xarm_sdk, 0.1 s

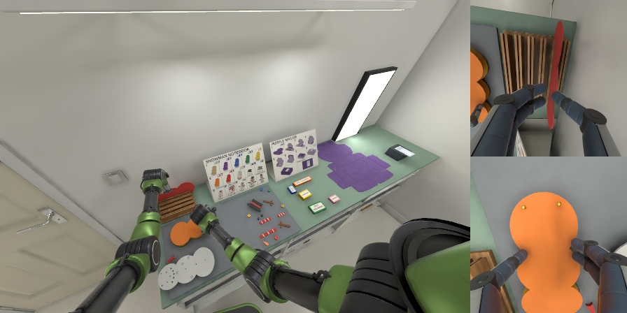R 564 70 912, 0 0 -100, -98 -20 0, 68, tips 0 -41 145, 12 43 147, -12 44 147. L 769 247 1025, 12 -6 -99, 97 22 11, 7, tips 0 13 146, 12 -12 146, -12 -11 147. Base. Camera 117 -16 1819, 72 -16 -68, -21 -98 0
right.set_servo_cartesian([564.3, 69.9, 912.0, -179.9, 0.0, -78.6])
right.set_gripper_position(456)
right.move_thumb(0.0, -41.5, 145.4)
right.move_index(11.5, 42.5, 146.6)
right.move_middle(-11.5, 43.9, 146.6)
left.set_servo_cartesian([768.5, 246.8, 1025.3, 173.9, 5.1, 102.4])
left.set_gripper_position(49)
left.move_thumb(0.0, 13.1, 145.5)
left.move_index(11.5, -11.6, 146.4)
left.move_middle(-11.5, -11.2, 147.0)
base.move(0.0, 0.0, 0.0)

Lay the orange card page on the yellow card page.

right.set_servo_cartesian([564.4, 70.9, 905.2, -179.9, 0.1, -78.6])
right.set_gripper_position(356)
right.move_thumb(0.0, -25.0, 143.3)
right.move_index(11.5, 28.0, 145.4)
right.move_middle(-11.5, 29.0, 145.3)
left.set_servo_cartesian([768.6, 246.7, 1025.3, 173.9, 5.1, 102.4])
left.set_gripper_position(52)
left.move_thumb(0.0, 13.3, 145.3)
left.move_index(11.5, -11.5, 146.7)
left.move_middle(-11.5, -11.1, 147.0)
base.move(0.1, 0.1, 0.0)
